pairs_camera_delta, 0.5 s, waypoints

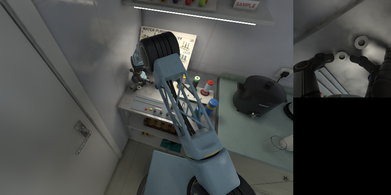R -62 -82 1133, 0 59 81, 77 -52 38, 42, tips 0 -34 158, 30 125 157, 0 32 160, -30 122 159. Base. Camera 1674, 0 -59 -81

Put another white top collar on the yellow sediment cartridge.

position x=+0 y=+0 z=+0 grip=-26 thumb thumb_x=+0 thumb_y=+14 thumb_z=+0 index index_x=+0 index_y=+0 index_z=+0 middle middle_x=+0 middle_y=-14 middle_z=+0 ring ring_x=+0 ring_y=+3 ring_z=-2 | base forward=+0 left=+0 turn_left=+0.0
